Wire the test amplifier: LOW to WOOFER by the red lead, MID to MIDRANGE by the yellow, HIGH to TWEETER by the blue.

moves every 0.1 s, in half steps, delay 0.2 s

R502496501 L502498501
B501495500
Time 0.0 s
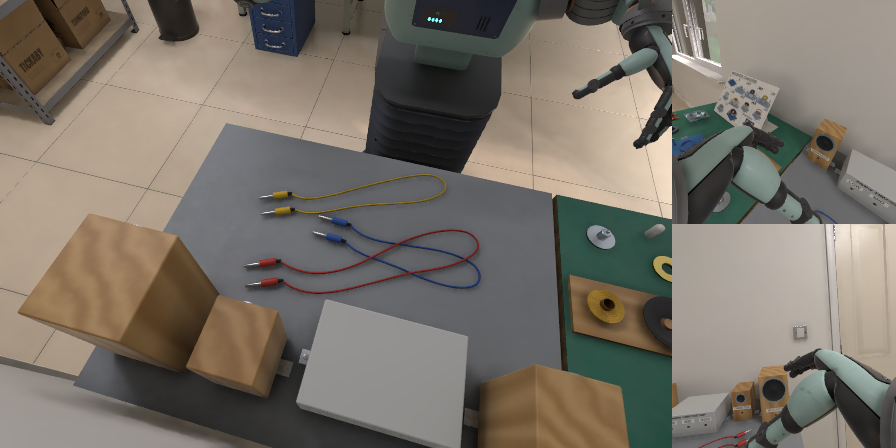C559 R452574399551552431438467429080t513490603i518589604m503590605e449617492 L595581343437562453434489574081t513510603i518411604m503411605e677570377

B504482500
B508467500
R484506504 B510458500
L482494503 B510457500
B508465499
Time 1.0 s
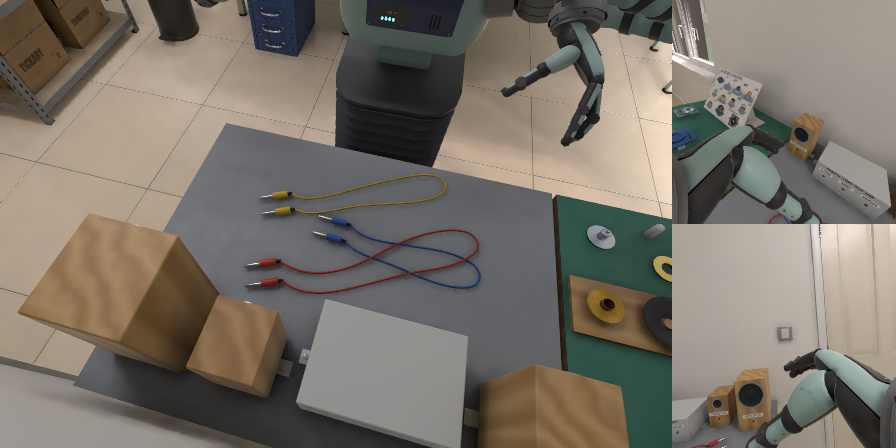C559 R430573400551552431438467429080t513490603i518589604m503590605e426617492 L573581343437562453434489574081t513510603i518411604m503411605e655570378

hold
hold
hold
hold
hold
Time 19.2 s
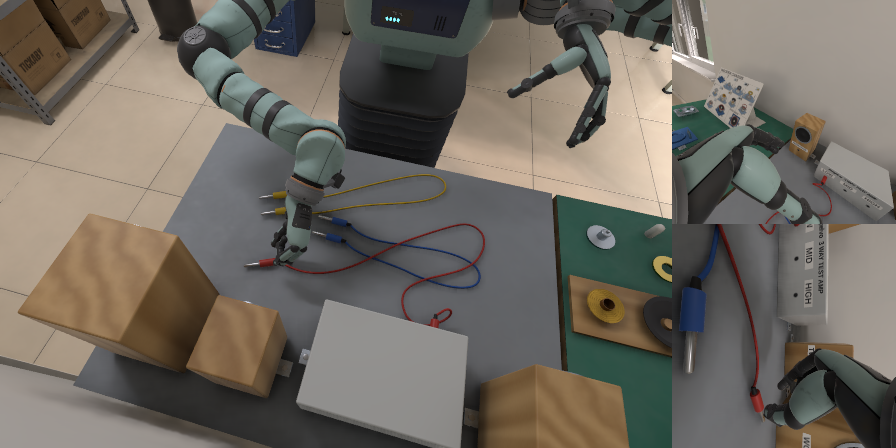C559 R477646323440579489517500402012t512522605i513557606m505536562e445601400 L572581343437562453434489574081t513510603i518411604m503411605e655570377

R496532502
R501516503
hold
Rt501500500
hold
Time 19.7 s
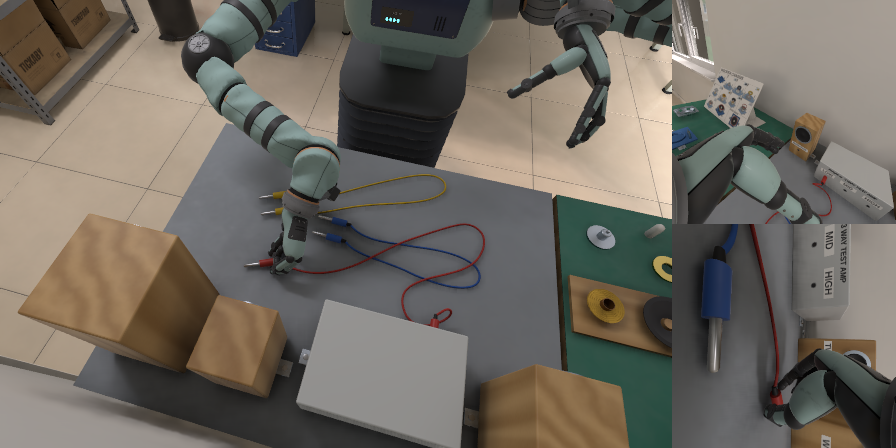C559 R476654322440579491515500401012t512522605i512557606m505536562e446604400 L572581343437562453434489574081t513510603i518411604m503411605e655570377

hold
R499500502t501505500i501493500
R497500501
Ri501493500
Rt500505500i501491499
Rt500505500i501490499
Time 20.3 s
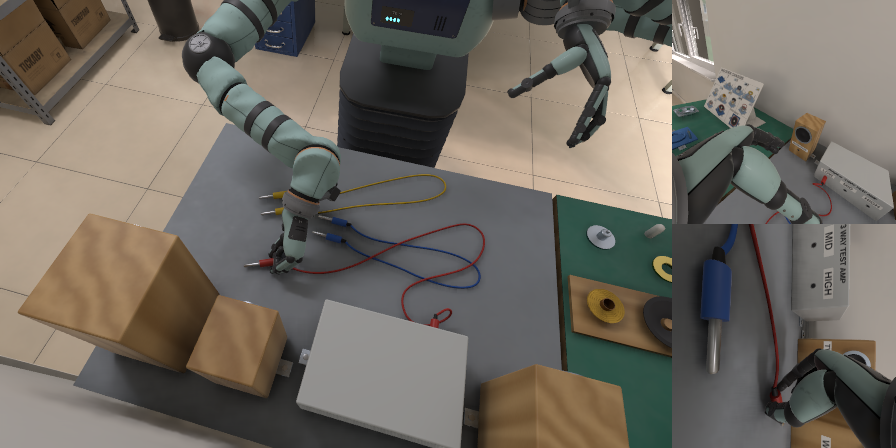C559 R476654322440579490516500401007t512525605i512555606m505536562e446604400 L572581343437562453434489574081t513510603i518411604m503411605e655570377

R497500505t500505500i501490499
R496492502t500501500i501492499
R494476499t501507498i502489496m500500499
R491448495500494500500t502514495i503485494m500500497
R490426494500486500500t502512496i502490496
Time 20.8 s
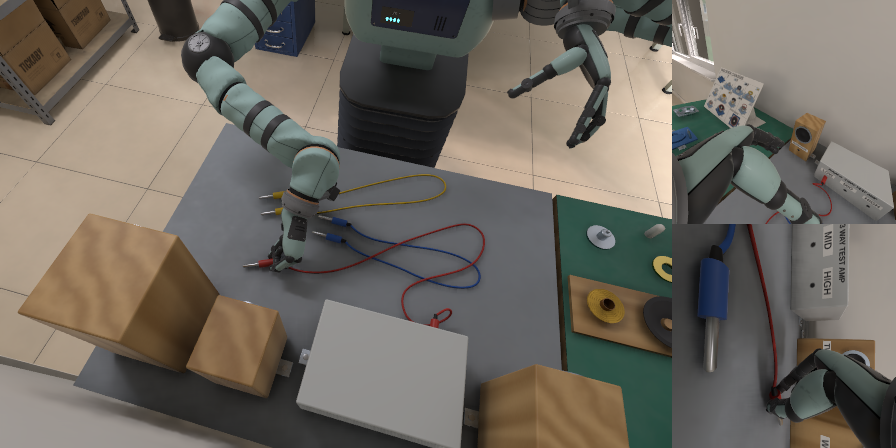C559 R475652321440579490516500401003t512527605i513549607m505536562e445603400 L572581343437562453434489574081t513510603i518411604m503411605e655570377

R481414496500472500500t501510496i501493497m500500497
R471414501500460500500t501509497m500500497
R457422509500454500500t501510497i501490497
R443434517500452500500t502511496i502488496m500500497e439448563
R431458526501452498500t502513496i502487495
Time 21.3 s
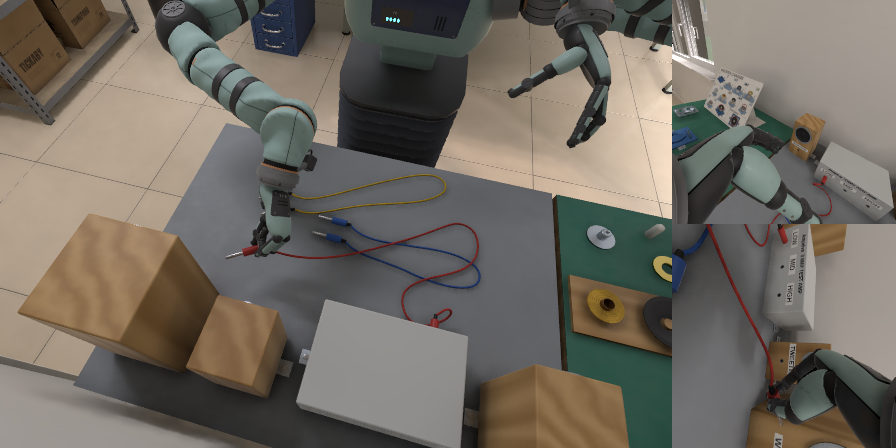C559 R469631320445579474543500410002t513528604i513549606m505536558e434591408 L572581343437562453434489574081t513510603i518411604m503411605e655570377

R424482534501450498500t502515495i503485494m500500497
R423512535500450500500t502516495i503484494
R427534533500450500500t502517494m500500498
R436554525501452498500i501483493m500501498
R449562516500454500500
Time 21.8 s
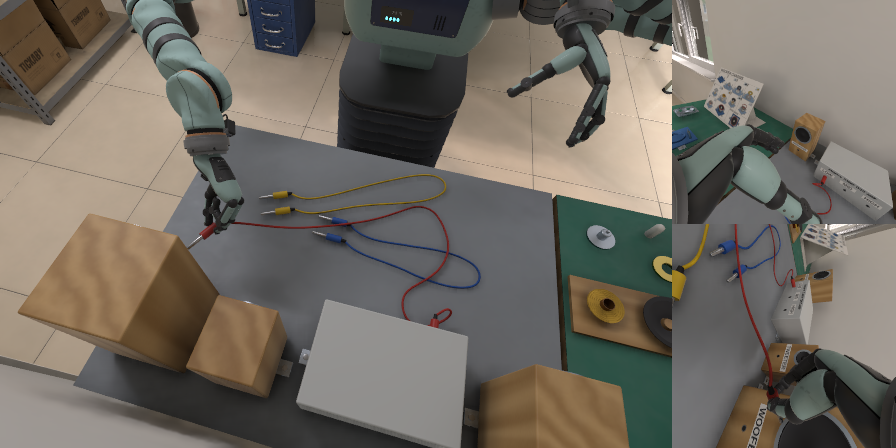C559 R450630328463580452579501439001t513529604i516549606m505537554e420583428 L572581343437562453434489574081t513510603i518411604m503411605e655570377

R465560504497456501500
R481550500498460499500
R493532500500472500500
R500514500499484502500
R503504499t503514495i502486494
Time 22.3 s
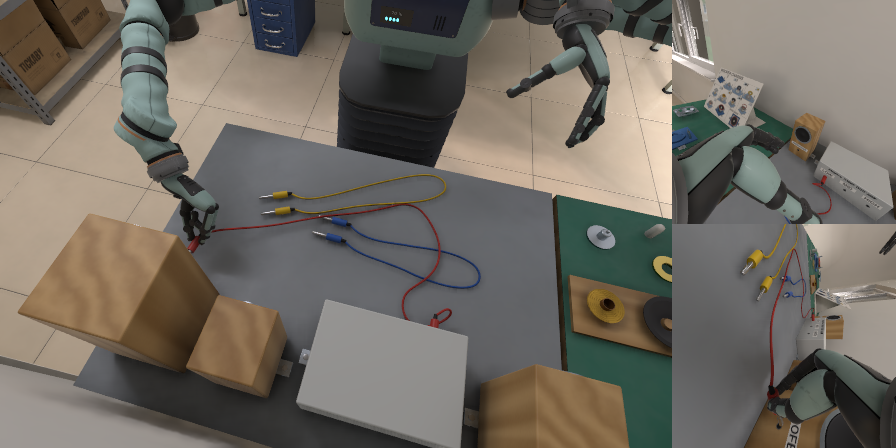C559 R442645328483580442596500472001t512529604i513549606m505537553e420595430 L572581343437562453434489574081t513510603i518411604m503411605e655570377

R501498498t503509497i502490497
Rt502507498i501492498
hold
Ri501491497
hold
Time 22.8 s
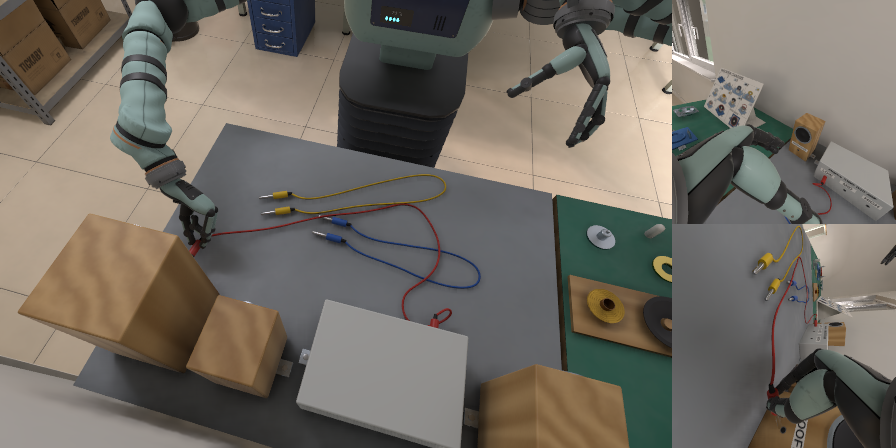C559 R442646328484579441597500474002t514529604i513549606m505537553e421597429 L572581343437562453434489574081t513510603i518411604m503411605e655570377

hold
hold
R503496502
hold
hold
hold
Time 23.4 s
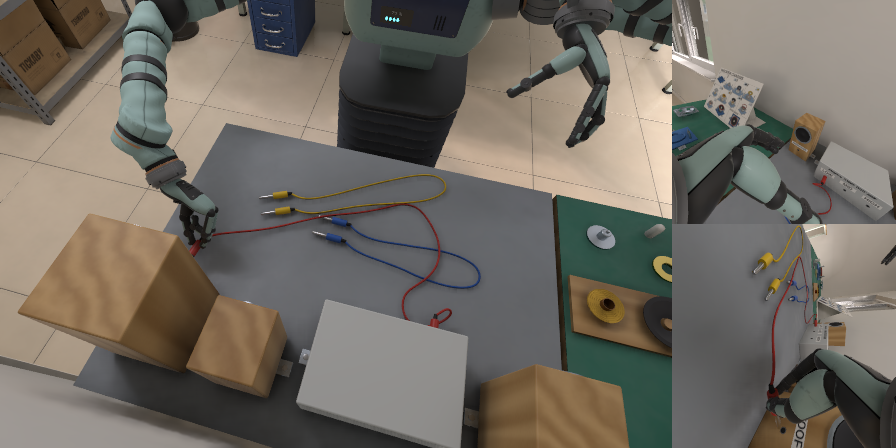C559 R442645328484579441597500474002t514529604i513549606m505537553e421596429 L572581343437562453434489574081t513510603i518411604m503411605e655570377

R498494499503494499500
R498492496504488498500
R497492493504486498500
R497492493504488500500
R497492489503492499500
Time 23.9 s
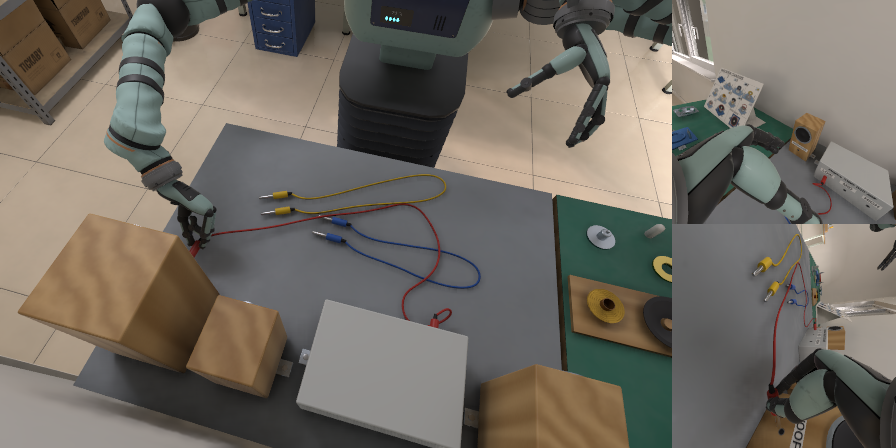C559 R442645327489581442598499481002t514529604i513549606m505537553e422598426 L572581343437562453434489574081t513510603i518411604m503411605e655570377

R498496485
R497496486
R499496490
hold
hold
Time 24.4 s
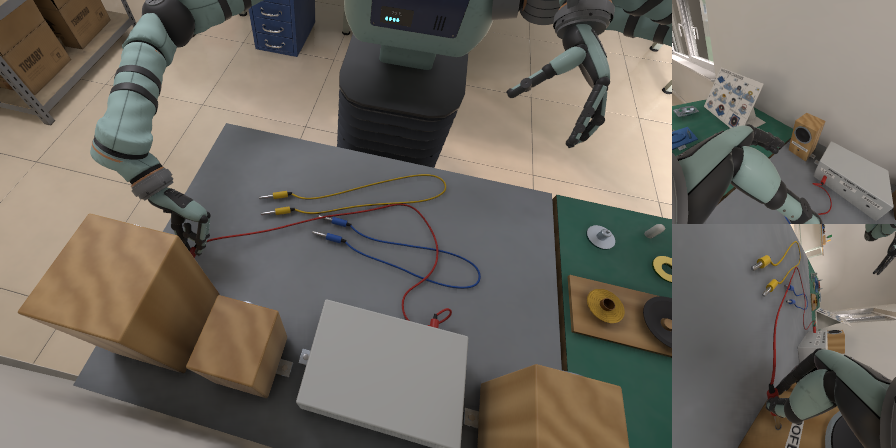C559 R441644323492582443599499485002t514529604i513549606m505537553e425599421 L572581343437562453434489574081t513510603i518411604m503411605e655570377

Rt499508497m500500501
hold
R500496500t499510497i501490497
R499496495t501515495i503485494
R497496489t501517494i503483493
R496496484i503482493m500500499
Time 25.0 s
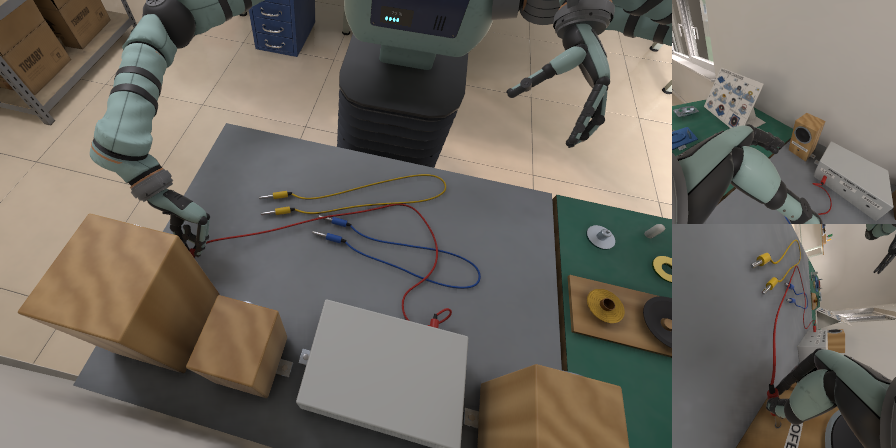C559 R440644322492582443599499485002t513529604i513549606m505537554e426599420 L572581343437562453434489574081t513510603i518411604m503411605e655570377

R495496478t500518493i503481492
R496498476t500522491i504478490
R495496478t500525489i505475488
R496498479t499527487i504472485
R496506484t501517492i503480489
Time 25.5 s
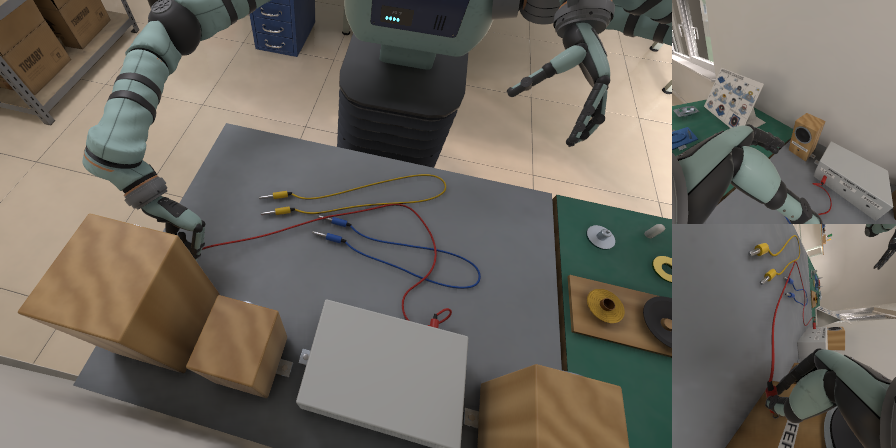C559 R439644318492582443599499485000t515533603i515546605m505537553e430599415 L572581343437562453434489574081t513510603i518411604m503411605e654570377

R497508489t503511495i503486493m500500501
R497506493t503505499i501491496m500500502
R498506496t502497503i499504501m500499510
Rt503498503
Rt502500502
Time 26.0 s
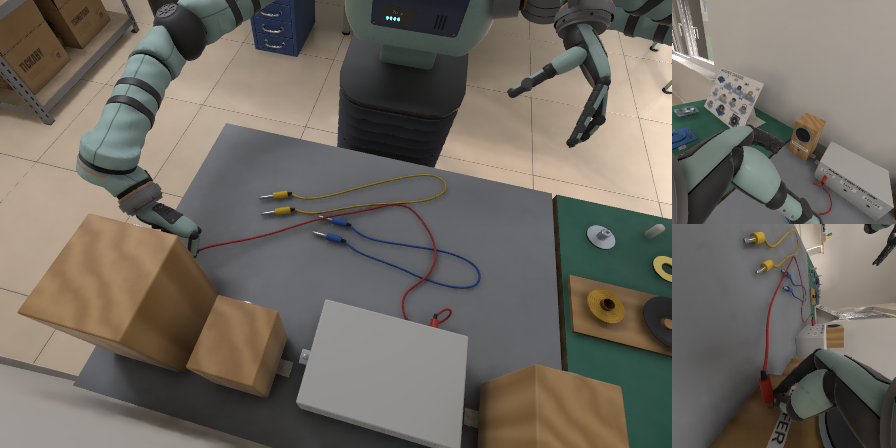C559 R439643315492582443599499485000t511536602i514543604m505537554e432600412 L572581343437562453434489574081t513510603i518411604m503411605e654570377

Rt502501500i501495499
Rt502503499i501492498m500500499
R501504503t502498500i500497499m500500499
R501504505t502490501i500506500
Rt502484501i499511500m500500501
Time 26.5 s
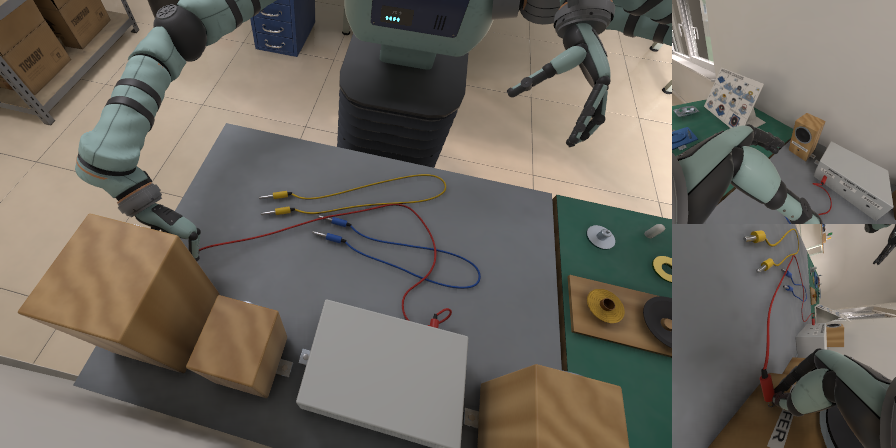C559 R439643315492582443599499485000t511537603i514546606m505536562e432599412 L572581343437562453434489574081t513510603i518411604m503411605e654570377

Rt503483501i499512500
Rt504484501i499508500
hold
Rt500498500
R503496507t499502500
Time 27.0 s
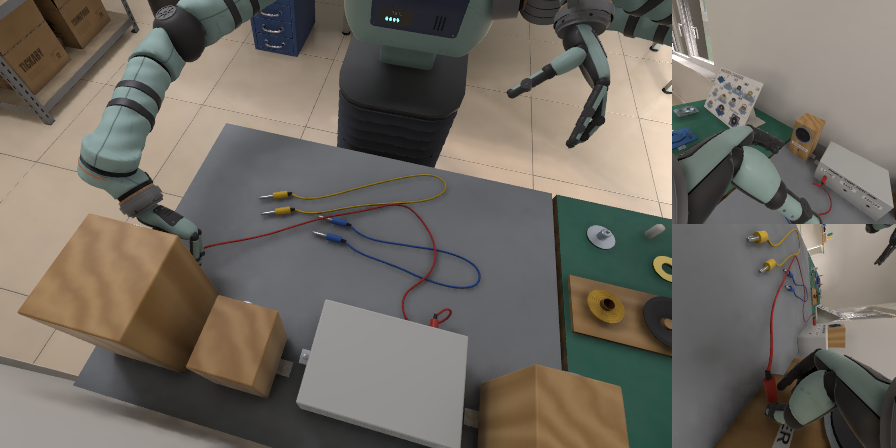C559 R438645315492582443599499485015t513520604i513558605m505536563e431600413 L572581343437562453434489574081t513510603i518411604m503411605e655570377

R506498517499506502500
R509500531496510502500e469492544
R511500544495512501500
R513500545495514501500
R510500530
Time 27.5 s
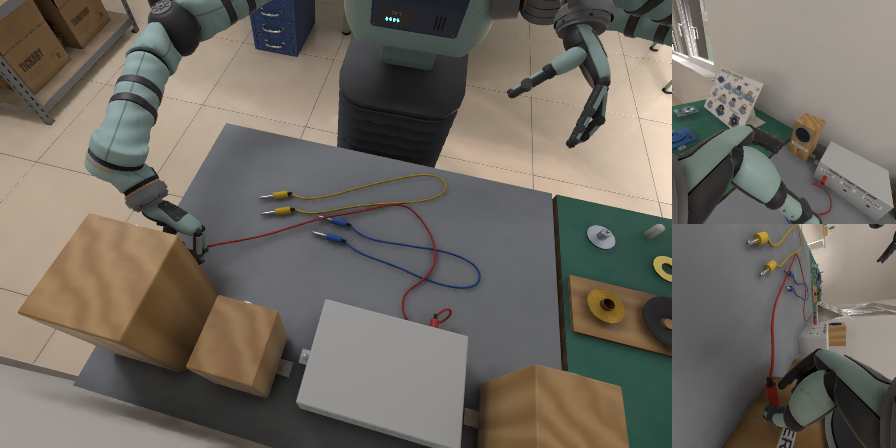C559 R440645319487580442598500479014t513520604i513558605m505536563e425598421 L572581343437562453434489574081t513510603i518411604m503411605e655570377

hold
hold
hold
R501496498t500502500i500497500
R499496497t500504500i500495500
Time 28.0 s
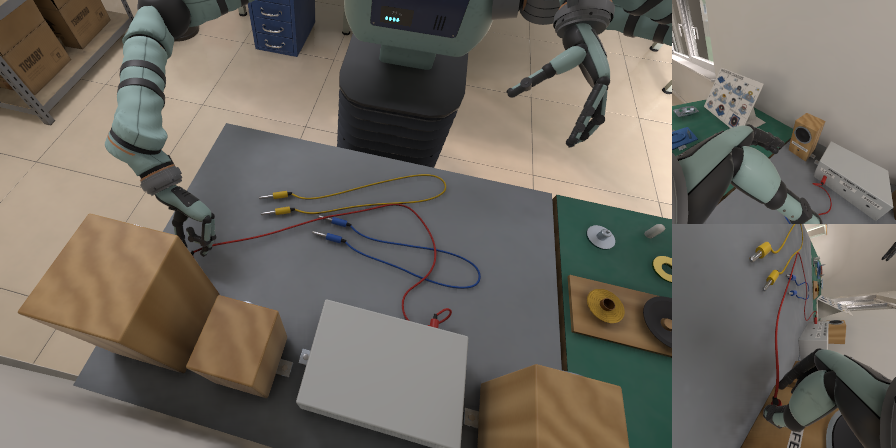C559 R441645324484579441597500475014t513520604i513558605m505536563e423597426 L572581343437562453434489574081t513510603i518411604m503411605e655570377

R501496498i500495500
Rt500504500i500495500
Ri501495500
Rt500503500i501495500
Rt500503500
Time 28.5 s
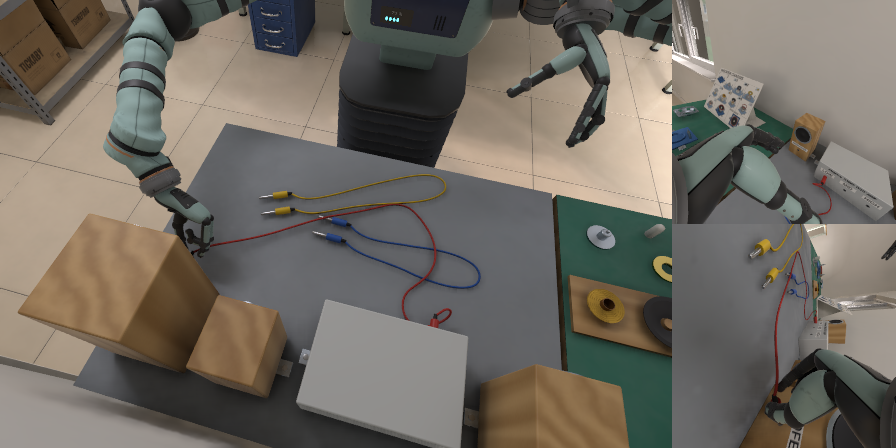C559 R441645323484579441597500475007t513525604i513553606m505536563e423597425 L572581343437562453434489574081t513510603i518411604m503411605e655570377

Rt500503500
Rt500503501i500498500
Ri500499500
R499496495t500506498i501491497m500500499
R497496489t500503500i500499500m500501500
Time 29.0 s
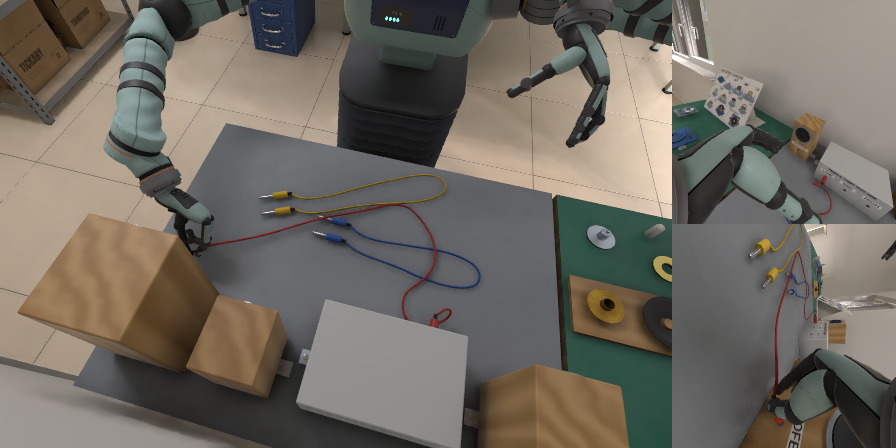C559 R441645323484579441597500475001t513528605i514549606m505536563e423597425 L572581343437562453434489574081t513510603i518411604m503411605e655570377

R498496485m500501500
R495496481m500500501
R495498478t497502499
R495502478t495502499i499502500
R495500485
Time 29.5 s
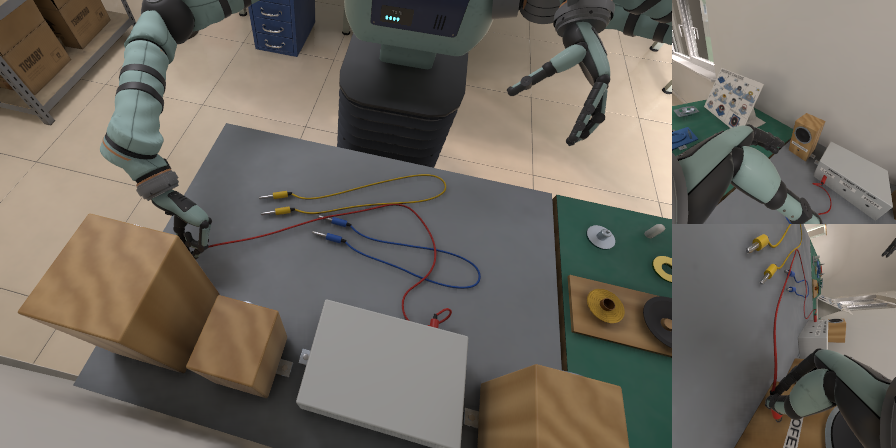C559 R440645321484579441597500475000t516530605i514547606m505537563e426599421 L572581344437562453434489574081t513510603i518411604m503411605e654570377

R497498489t495502499m500500499
Rt494502499
hold
Rt493503499
hold
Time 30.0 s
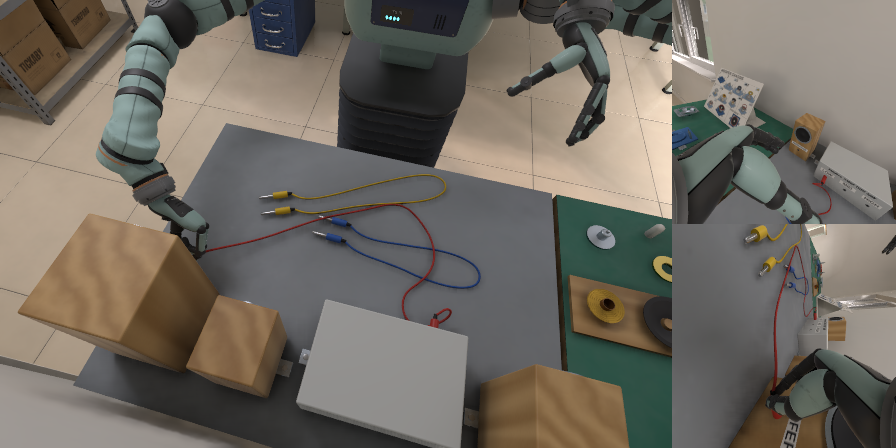C559 R440645319484580442597500475000t515530605i514548605m505537562e426599420 L572581343437562453434489574081t513510603i518411604m503411605e654570377

Rt492503499
Rt491503499i500498500 Li499500500m500506500
Rt490503499 Li498500500m500528495
Ri500496499 Li496500500m501547477
R500500493498500499500t489503499 Li496500500m502544463
Rt488503498i500495498 Lm503525466
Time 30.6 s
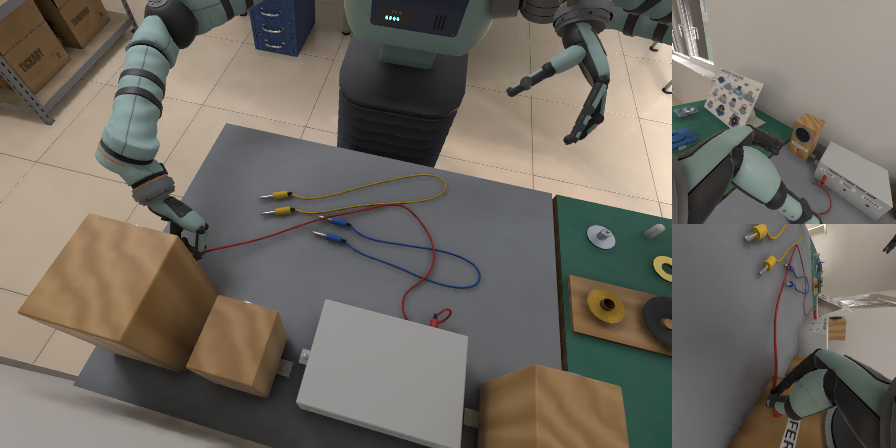C559 R439645319484580442597501475000t516531605i513551606m505537562e426599420 L572581343437562453434489574079t513510603i517411604m503428604e654570377

Lm502508480
Ri500495499 Lm500502493
Rt487503498i500494499 Lm500501495
Rt487499498i500498499 L500500500t500498501i500503501
R503500499t486492498i499504498 L493504500505496503500t500492501i500509501
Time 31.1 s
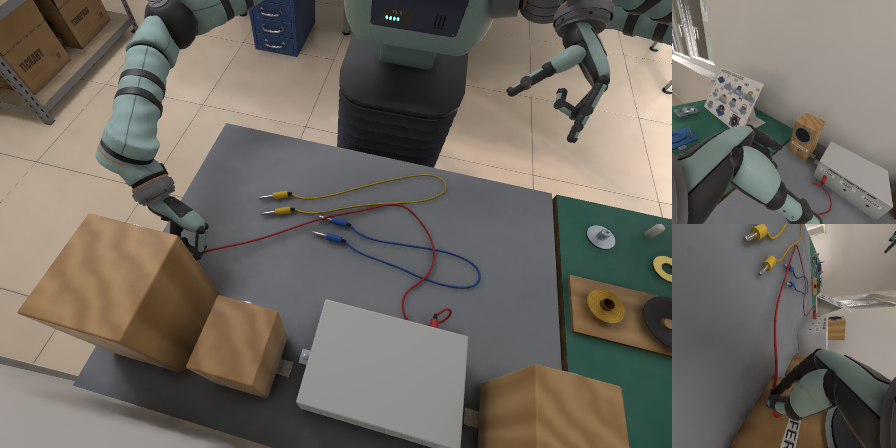C559 R439645319484579441597500474000t515531605i513550606m505537562e426599420 L572581343437562453434489574060t513511603i513412604m505463566e654570377

R504500505t486485498i499512498 L482510503511490504500t500488501i500512501
R502498504t488480497i499517498 L463522508523480509500t500488501i500511500
R502494508t503487500i500513500 L444532515531472514500
R502484515t509494501i500506501 L437536520535468516500t500494499i500506499
R504472524t509500502 L437536520536464514500t500497498i500510499
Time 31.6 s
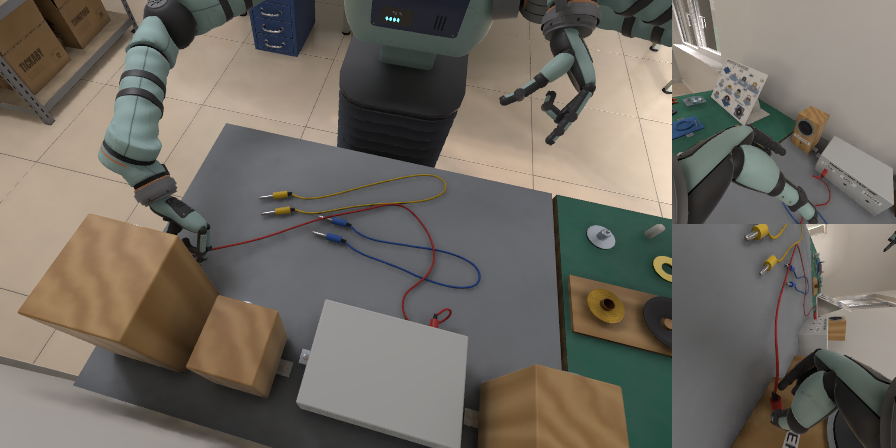C559 R440645319484579441597500475021t502515602i512562604m505537562e425599421 L566586344439565454427476564041t513498606i513426606m505464563e644565369

R508448542499498502500t506501501 L438536518537464515500t500493499i500511500
R509426559498496503500e469446551 L438536518536466517500t500490500i500512500
R508416568498494508500 L438538518536466517500t500489500i500504500
R505416569497490510500 L438538518536466517500t500489500i500505500
R505428561497488510500 L437536516538466518500t500499499i500505499
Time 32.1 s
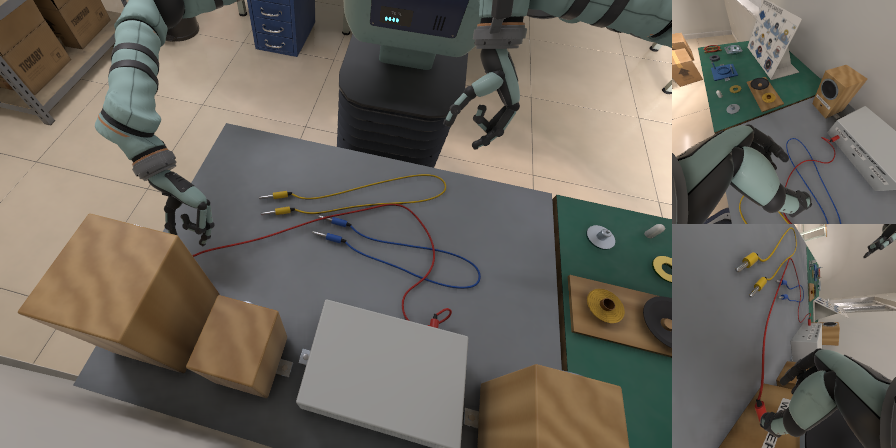C559 R441633330484578440597502476026t512513604i512565605m505537562e418587434 L548597348443571458418449524024t513488605i513440606m505464563e621559361

R502442550497490510500 L437536516538466518500t501486497i502519495m500500498
R502462532497494505500 L437538516536466517500t500497500i500501500m500499500
R504478516499496502500 L437538516536466517500t500491498i500506498m500500499
L438538514538466518500t499502501i498491502m500500501
L440538515537466520500
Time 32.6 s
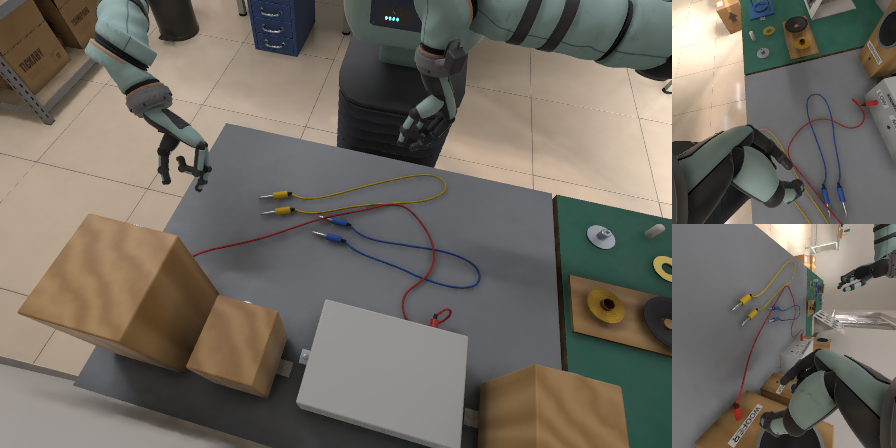C559 R442618342482575436598509483026t512513604i512565605m505537562e415579444 L530608353445576465426436477008t513477604i514450604m505463562e605566357

L440538515535466519500
L440538515535466519500i500497501
L440538515535466519500
L440540515535466519500
L441540513537466520500
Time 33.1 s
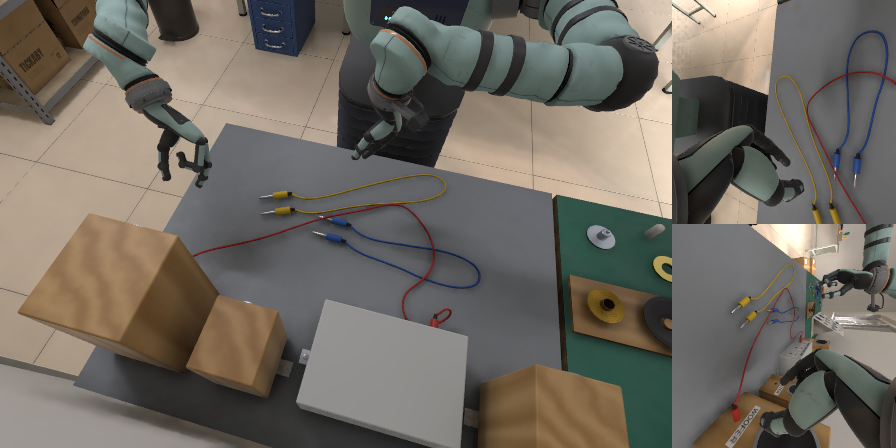C559 R442618342483575436598509484026t512513604i512565605m505537562e415578444 L512620357443578474451443434013t513478604i513443605m505463562e594579356

L442542512537466520500
L442544512535466519500
L442544512535466519500
L445546509537464520500
L451548508535464519500
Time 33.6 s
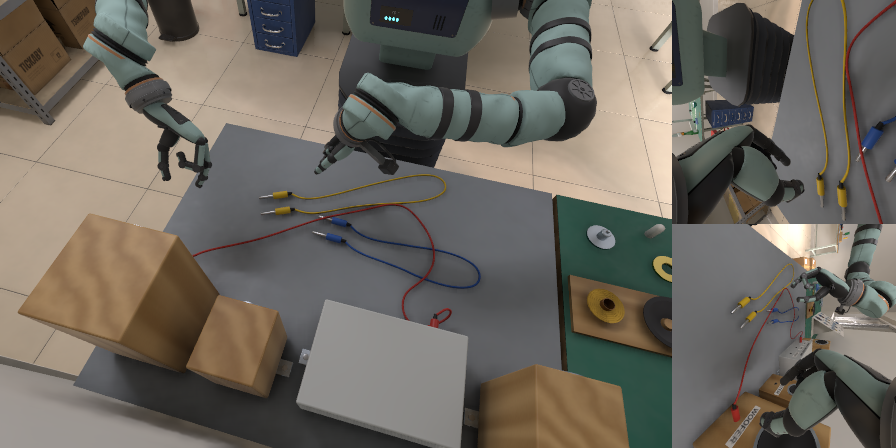C559 R442618342483575436598509484026t512513604i512565605m505537562e415578444 L494632361438577482485466407013t513478604i513443606m505463562e586597359

L460546504534468518500
L471538501527472516500
L484524500519480511500
L496512500510490506500
L503502499502496504500
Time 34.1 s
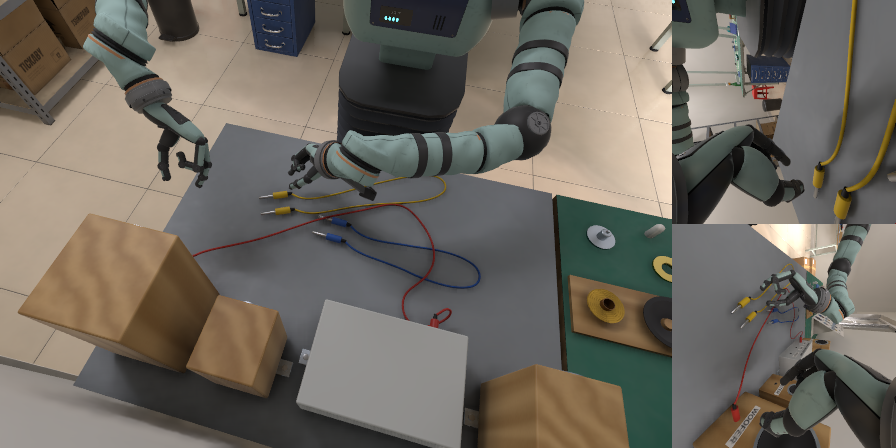C559 R442618342483575436598509484026t512513604i512565605m505537562e415578444 L482644362432572486516497401013t513478604i513443606m505463562e583612365

hold
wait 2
L502498501
hold
L494502499
L486512496
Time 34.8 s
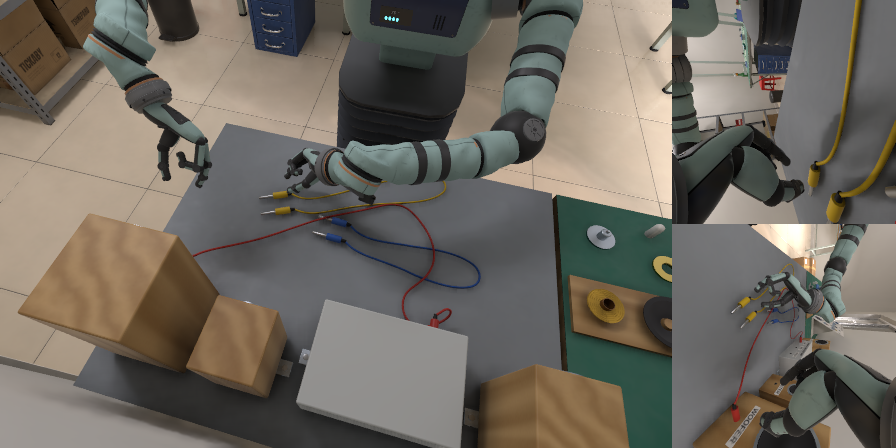C559 R442618342483575436598509484026t512513604i512565605m505537562e415578444 L482645362431571486519500402013t513478604i513443606m505463562e584613365

R501496503 L487528499
L491540499500498500500
L497532501
L502514501
L503502502
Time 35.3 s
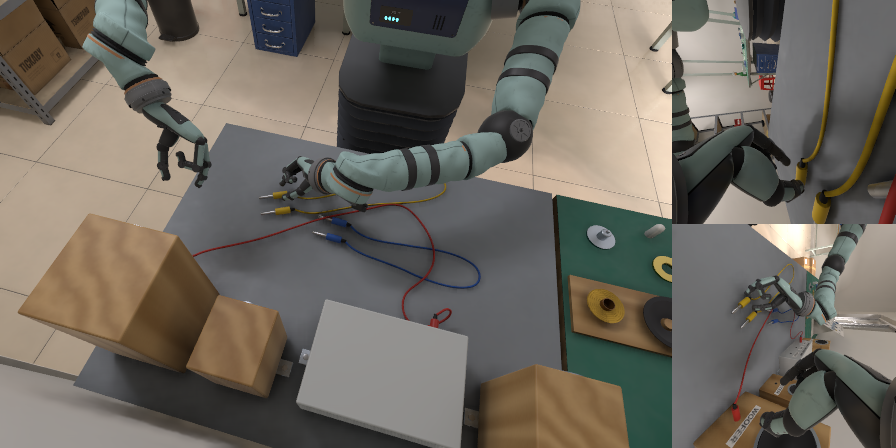C559 R441618343483575436598509484026t512513604i512565605m505537562e415578444 L478653361431571486520500402013t513478604i513443606m505463562e579617368

R503496502
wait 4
L502496504
L504494505
hold
hold
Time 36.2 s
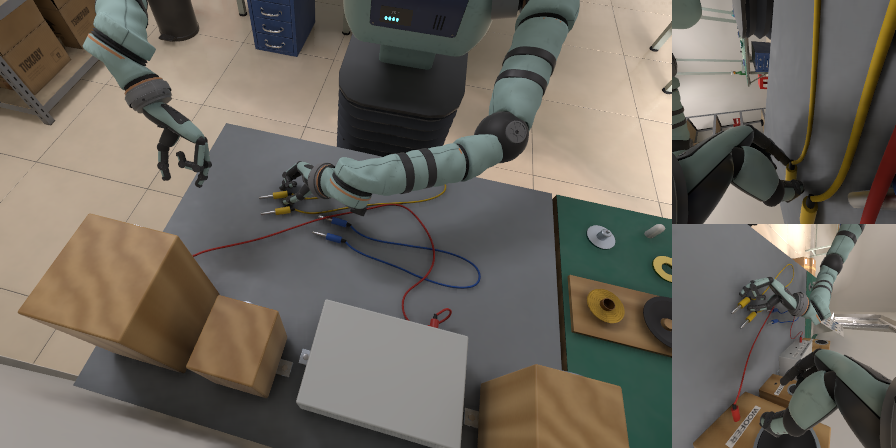C559 R442618343483575436598509484026t512513604i512565605m505537562e415578444 L479654361431571486520500402013t513478604i513443606m505463562e580617368

hold
L502498501t500495500i500506500
L500498500
Lt500495500i500506500
Lt500496500i501507500
Lt500496500i501506500
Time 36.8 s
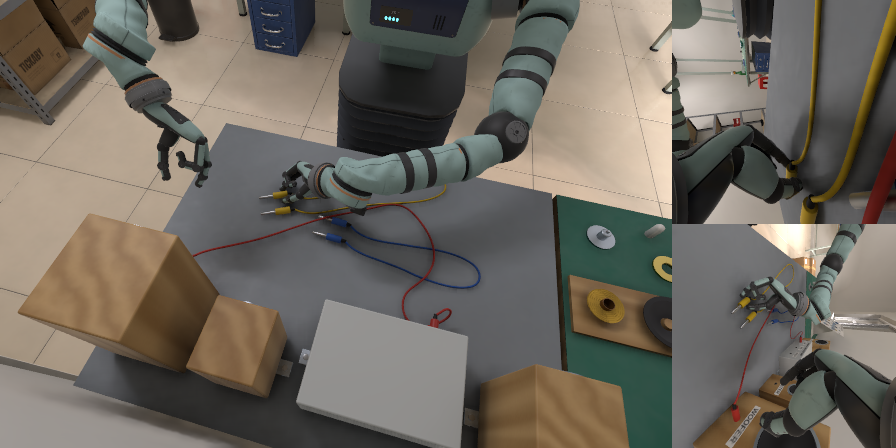C559 R441618343483575436598509484026t512513604i512565605m505537562e415578444 L478654361431571486520500402006t513474604i513448606m505463562e579617369

L503494502t500499500i500503499
L504484500t500494498i501508497m500500499
L508468498t501488496i502513495m500500497
L528444484500494500500t501491497i501508497
L551428465500486500500t501493498i501506498m500500497e555468467
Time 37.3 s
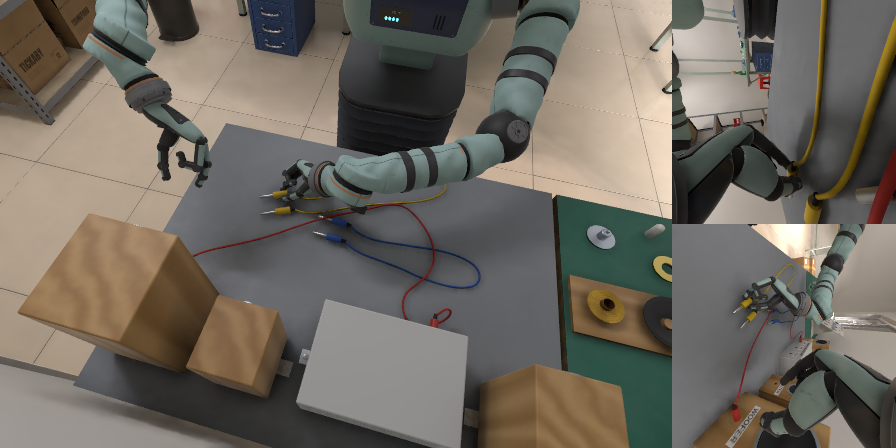C559 R441618343483575436598509484026t512513604i512565605m505537562e415578444 L479651361432571486520500402004t513473604i513451606m505463561e580616367

L569436451502474501500t501492498i501507498m500500497e578470467
L579452442502462501500t501491497i502509497
L584468438500456500500t501489497i502511496m500500497
L586478435500454500500t501488496i502512495
L585488432499454502500t502486495i502514494m500500497
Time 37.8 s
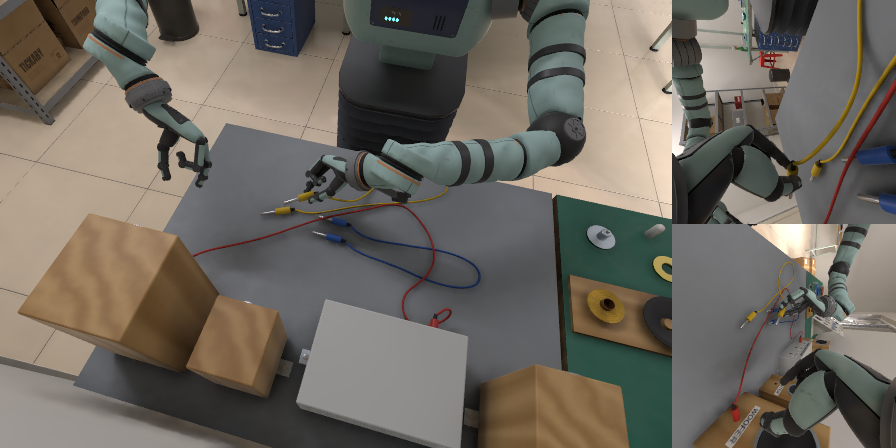C559 R442618342483575436598509484026t512513604i512565605m505537562e415578444 L497637346438572467547500412003t513473604i514451606m506463557e603609360

L583496431500454500500t502484495i503515494
L581502427500454500500t501489497i501510497m500500498
L578510425500454500500t501491497i501508497m500499498
L571518424500454500500t501494498i499507497
L564524424500454500500t501493498i501509497
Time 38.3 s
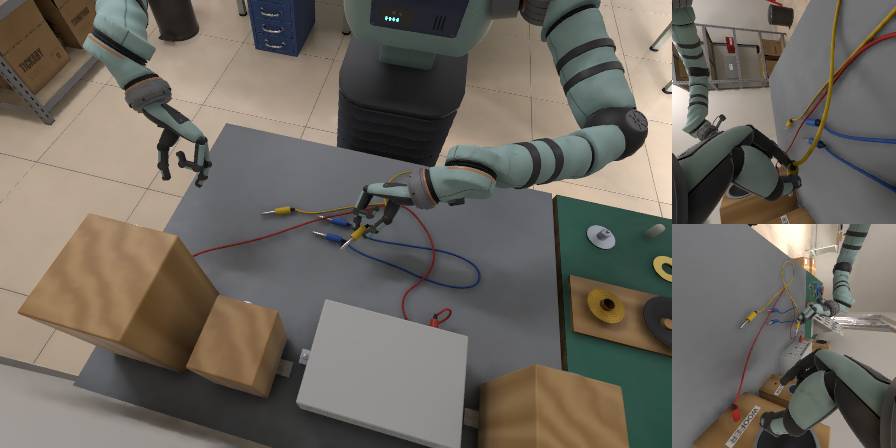C559 R442618343483575436598509484026t512513604i512565605m505537562e415579444 L520637326458571444580500440003t513472604i513451606m506463554e623606362

L547528433498458499500t501490497i501510497
L527530447498462499500t501488496i502511496
L512522468498474499500t501487496i502513495
L503512488500486500500t502485495i503514494
L499504495500494500500t501487495i502512495
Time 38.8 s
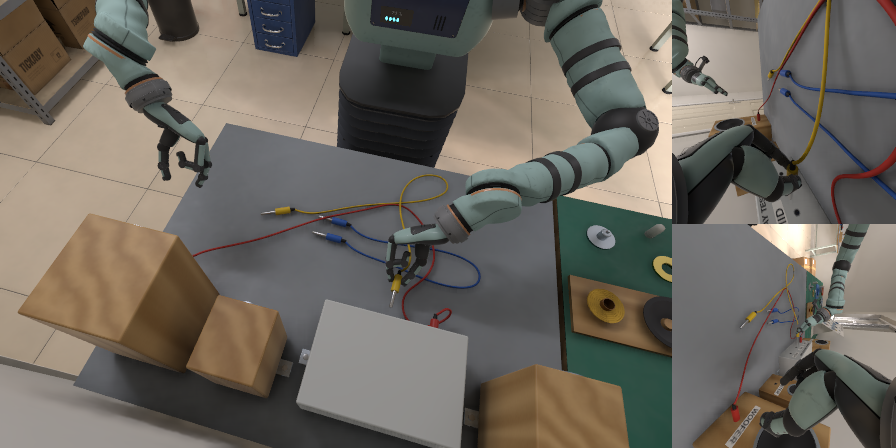C559 R442618342483575436598509484026t512513604i512565605m505537562e415579444 L532645309480571433596500472003t513473604i513451605m506462553e627609364

Lt501492498i501507498
Lt501494498i500506498
hold
hold
hold
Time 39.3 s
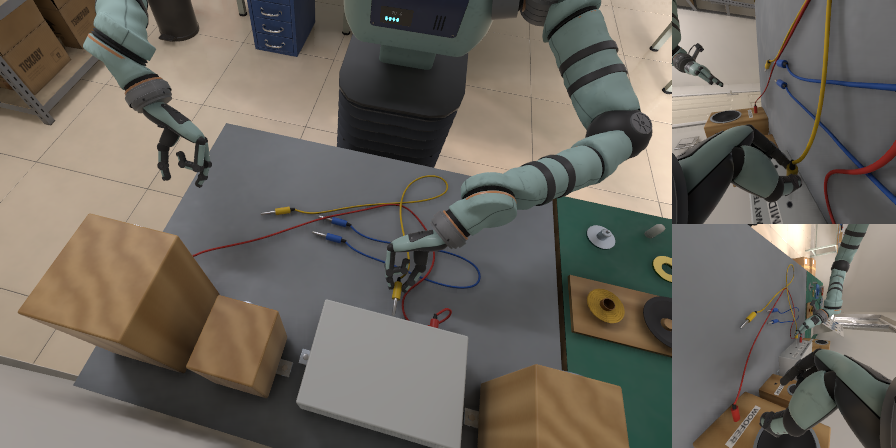C559 R442618343483575436598509484026t512513604i512565605m505537562e415578444 L531646308482572432597500474004t513473604i513451605m506462553e626610364

L500498496497500501500
L497498489497502501500
L497498489497504501500
L497496489497504501500
L498496487
L498496485
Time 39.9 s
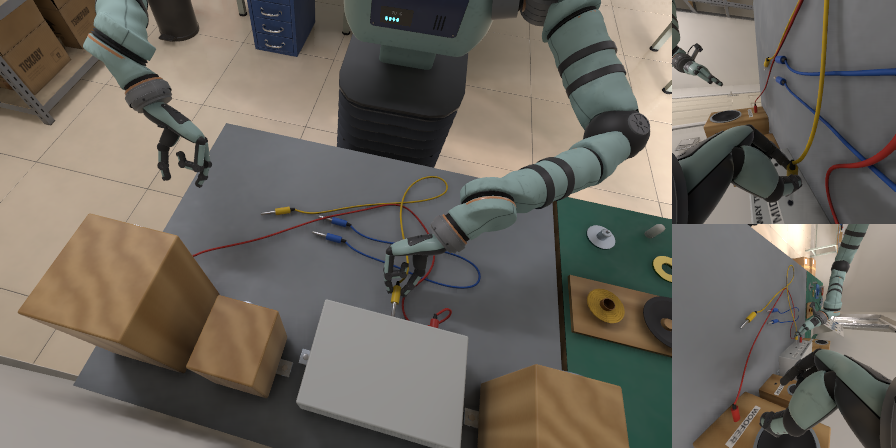C559 R442618343483575436598509484026t512513604i512565605m505537562e415579444 L531646305481570432596500472004t513473604i513451605m506462553e624609363

L497496486
L498496492e488492493
L500496496
hold
hold
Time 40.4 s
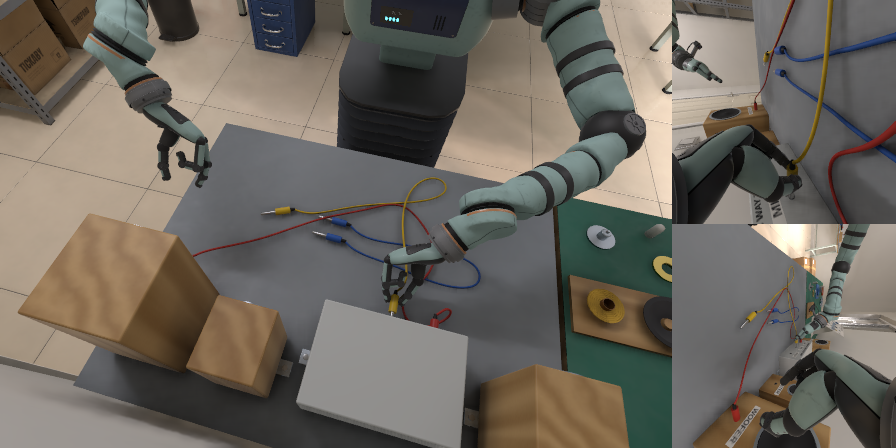C559 R442618343483575436598509484026t512513604i512565605m505537562e415579444 L529646301480570431596500472004t514473604i513451605m506462553e622608362

hold
L501498498t500489497i502511496m500500501
L498498492t501485495i503515494
L498496487t501484495
L498496485t501483494i503517493m500500499
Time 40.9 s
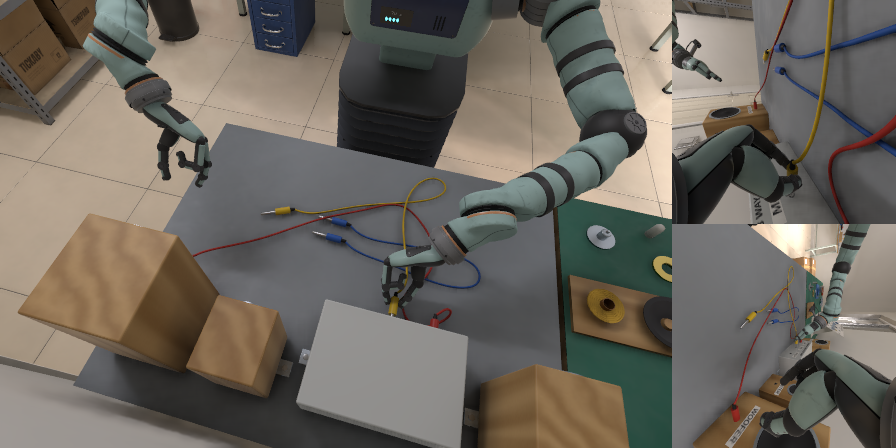C559 R442618343483575436598509484026t512513604i512565605m505537562e415579444 L529646300480570431596500472003t514472604i514451605m506462553e621608362

L498498485t500480492i503520491
L497498486t500477490i502524488
L499498490t500474488i501527486
L499498490t501471486i506529484
Lt502468483i507531481
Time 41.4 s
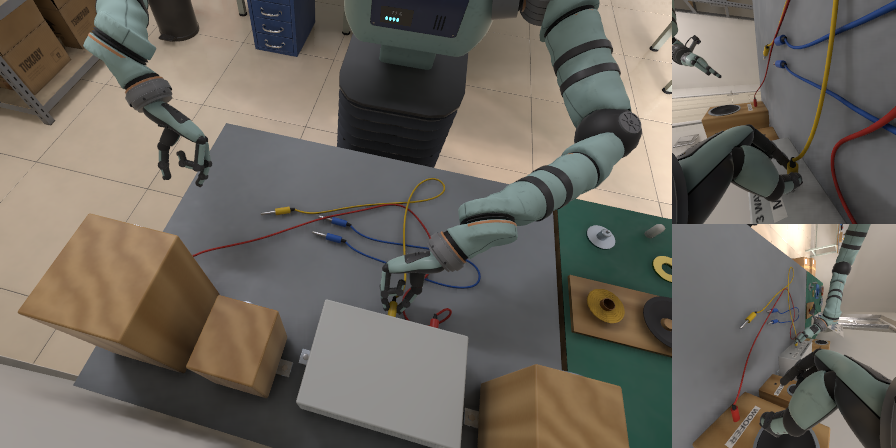C559 R442618343483575436598509484026t512513604i512565605m505537562e415579444 L528646298480570432596500472002t515472604i514452605m506462553e618608361

Lt501468483
hold
hold
L503498499t500483494i503517493
L504498505t501500500i500501500
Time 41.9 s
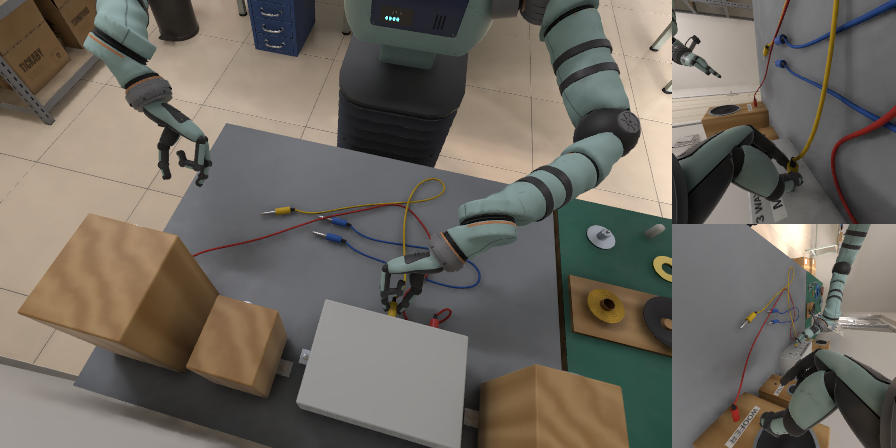C559 R442618343483575436598509484026t512513604i512565605m505537562e415579444 L528646298480570432596500472002t516471604i514452605m506462553e618608361

Lt500501500i500499500
L502498504t501501500i500499500
L505496510500498500500t500501499i500498499
L509496520t500502500i500498500
L511494525503496499500t499506500i500492500m500501504
